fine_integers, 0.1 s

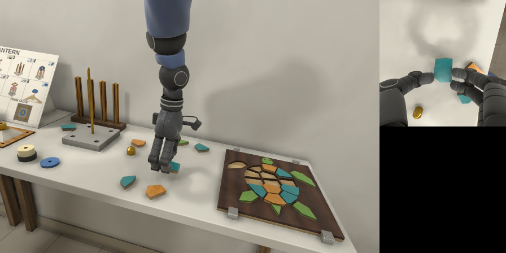R 462 -734 43, 0 0 -100, -94 33 0, 33, tips 0 -29 159, 15 26 160, -15 27 160. Base. Camera -91 -711 409, 91 -13 -39, -9 -99 11
46238,-73401,4320,-18204,25604,2,3306,0,-2902,15871,1517,2610,16003,-1517,2697,16046,0,0,0

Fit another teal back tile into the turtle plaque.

45882,-76500,5763,-14099,28079,19,1836,0,-2614,15754,1517,2345,15877,-1517,2414,15951,-7,3,0
